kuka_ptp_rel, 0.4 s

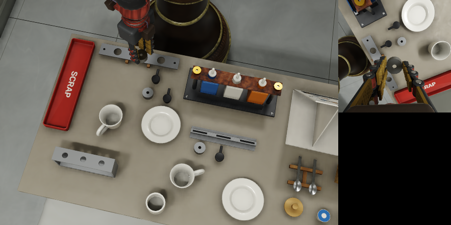R joints -21 15 27 94 1 43 -69, 550 204 204, 0 1 -100, 100 -1 0, 34. Torso joints 255. Camera 965 581 1221, -29 -19 -94, -57 82 0

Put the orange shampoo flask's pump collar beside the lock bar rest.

PTP_REL {A1 3.26, A2 6.25, A3 3.43, A4 -2.24, A5 -0.03, A6 -7.30, A7 34.81}
GRIP(27.9)
